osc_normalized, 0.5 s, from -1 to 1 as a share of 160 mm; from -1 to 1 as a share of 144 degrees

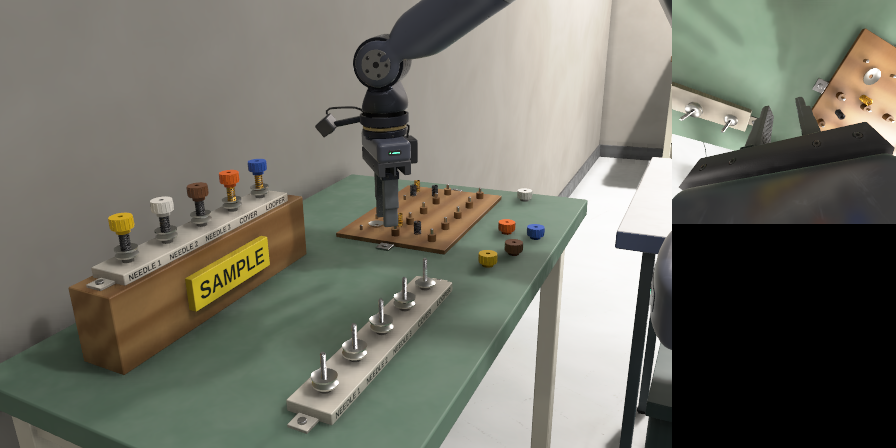R 542 111 85, 0 0 -100, 65 -76 0, 35. Base. Camera 123 930 410, 50 -80 -35, -86 -51 -5

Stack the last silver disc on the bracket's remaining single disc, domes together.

[0.384, -0.571, -0.121, -0.001, 0.000, 0.090, 0.37, 0.000, 0.000, 0.000]
